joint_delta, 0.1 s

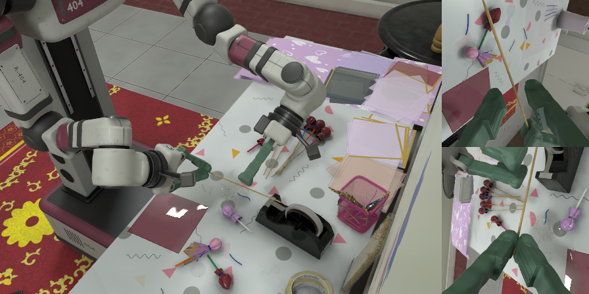R joints 0 -2 117 47 -92 27, 397 -85 199, 28 75 -59, -11 -59 -80, 0. L joints 47 -6 45 55 -90 30, 482 -48 188, -24 -78 -58, 33 -63 70, 22. Torso joints 524. Camera 768 -533 813, -42 59 -69, 85 52 -7

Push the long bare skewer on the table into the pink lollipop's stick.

R500499500499500500500 L511487459494529482490
